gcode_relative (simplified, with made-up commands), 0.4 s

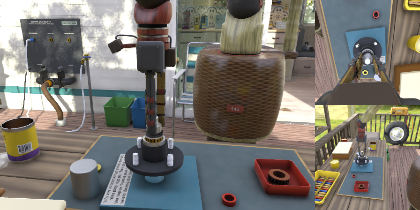R 634 -184 173, 0 0 -100, 99 14 0, 32. Camera 1137 -26 400, -90 -27 -34, -28 96 -1

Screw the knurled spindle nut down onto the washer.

G91 G1 X0.0 Y-0.1 Z0.6 A-0.1 B0.0 C-47.6 S21.6
